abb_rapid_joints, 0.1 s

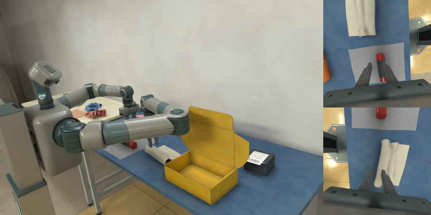R joints 90 38 -87 117 -89 93 -4, 527 -157 113, 0 0 -100, 99 -12 0, 32. L joints 94 29 -89 109 94 -91 -10, 556 93 129, 0 0 -100, -100 -1 0, 39. Torso joints 619. Base. Camera -249 -1208 751, 61 73 -31, 74 -66 -11
T_ROB_R: MoveAbsJ [90.0,38.4,-86.8,117.4,-88.7,92.8,-4.2], vmax, fine, tool0;
T_ROB_R: g_MoveTo 31.8;
T_ROB_L: MoveAbsJ [93.7,29.2,-89.3,109.0,93.6,-91.1,-9.6], vmax, fine, tool0;
T_ROB_L: g_MoveTo 39.4;
Set_torso [619.4];
Set_base [0.0,0.0,0.0];

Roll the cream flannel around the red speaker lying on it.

T_ROB_R: MoveAbsJ [89.7,38.0,-87.0,116.4,-89.1,92.6,-4.4], vmax, fine, tool0;
T_ROB_L: MoveAbsJ [93.7,29.2,-89.3,108.9,93.6,-91.1,-9.6], vmax, fine, tool0;
